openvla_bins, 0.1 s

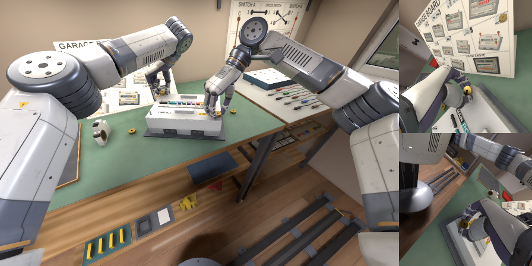R 62 -69 441, 0 75 66, -87 33 -37, 21, tips 15 29 125, 24 64 125, 7 65 126, -10 40 66, -22 39 59. L -159 -180 569, 0 75 66, 94 22 -25, 20, tips 15 -29 125, 24 -65 126, 6 -64 126, -10 -40 66, -21 -39 59. Base. Head -2 41. Camera 338, 0 -75 -66

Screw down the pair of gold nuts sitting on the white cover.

128 128 128 128 138 137 53 128 128 128 128 128 128 128 128 128 128 128 128 128 128 128 128 128 128 128 138 137 13 128 123 127 128 126 128 128 130 127 128 128 127 128 128 128 128 128 128 128 128
